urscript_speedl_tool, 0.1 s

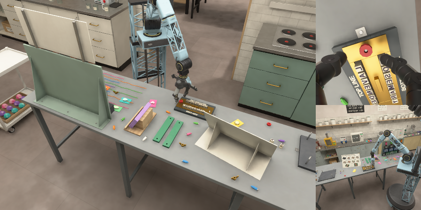R 167 1110 1342, 1 100 3, 74 -2 67, 59, tips 0 -51 176, 30 124 157, 0 31 178, -30 124 157. Base. Camera 1192, -1 66 75, 100 1 0

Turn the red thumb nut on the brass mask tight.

speedl(in_tool([0.011, -0.006, 0.000, 0.00, 0.06, -1.82]), a=5)
rq_move(179)
set_thumb([0.000, 0.035, 0.000])
set_index([0.000, 0.000, 0.000])
set_middle([0.000, -0.024, 0.000])
set_ring([0.000, 0.000, 0.000])
set_base([0.000, 0.000, 0.00])
